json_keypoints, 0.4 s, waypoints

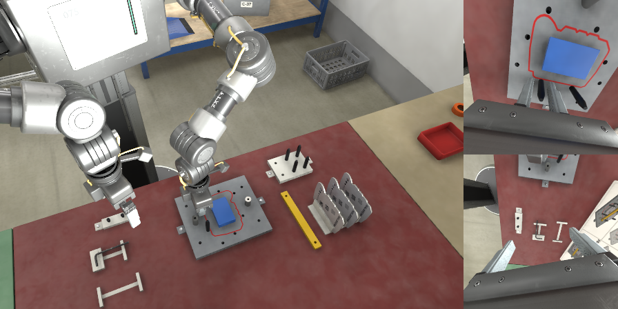R 464 -186 229, 0 0 -100, 100 6 0, 110. L 487 5 35, 0 0 -100, 96 -28 0, 28. Camera 914 -244 911, -47 40 -79, 63 78 2
{"right": {"points": [464.8, -185.6, 349.3, 399.4, -190.3, 229.6, 529.1, -181.9, 229.0]}, "left": {"points": [487.1, 5.1, 154.7, 509.8, -1.9, 34.7, 463.8, 11.6, 34.7]}}

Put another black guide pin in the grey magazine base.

{"right": {"points": [464.6, -186.0, 349.6, 399.5, -190.7, 229.7, 529.2, -182.1, 229.4]}, "left": {"points": [493.1, 32.7, 207.8, 516.4, 25.6, 87.9, 470.5, 39.1, 87.7]}}
